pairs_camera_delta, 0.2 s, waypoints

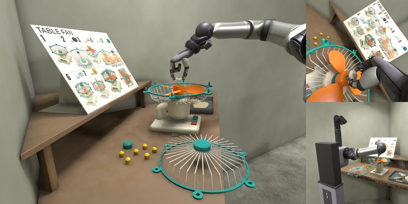R 105 -100 782, 2 96 27, -100 1 4, 14, tips 12 21 105, 12 58 105, 5 37 57, -8 35 51. Base. Camera 1096, -4 -96 -27

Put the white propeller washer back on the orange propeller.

position x=+0 y=+4 z=+2 grip=-14 thumb thumb_x=+0 thumb_y=+4 thumb_z=-1 index index_x=+0 index_y=-4 index_z=-1 middle middle_x=+0 middle_y=+0 middle_z=+0 ring ring_x=+0 ring_y=+0 ring_z=+0 | base forward=+0 left=+0 turn_left=+0.0
